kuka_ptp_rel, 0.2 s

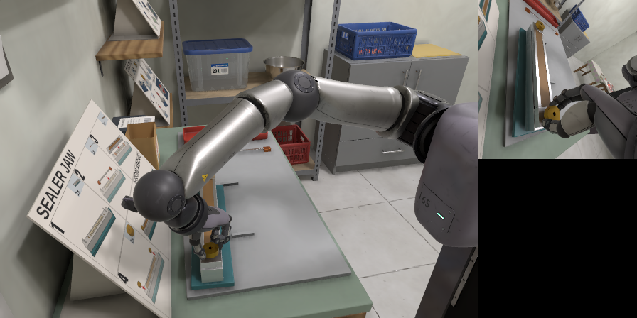R joints 108 2 53 54 127 110 -1, 510 -47 90, 0 2 -100, -74 -67 -1, 21, tips 14 22 104, 21 55 105, 6 57 105, -9 35 48. Torso joints 706. Base. Camera 525 413 544, -13 -85 -51, -99 16 -1

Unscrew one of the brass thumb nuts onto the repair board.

PTP_REL {A1 6.04, A2 1.95, A3 -1.81, A4 14.36, A5 -9.21, A6 -9.25, A7 -15.78}
GRIP(6.3)
SET_thumb({thumb_x -1.0, thumb_y -4.0, thumb_z 1.1})
SET_index({index_x -0.1, index_y 2.2, index_z 0.1})
SET_middle({middle_x 1.0, middle_y 1.3, middle_z 0.2})
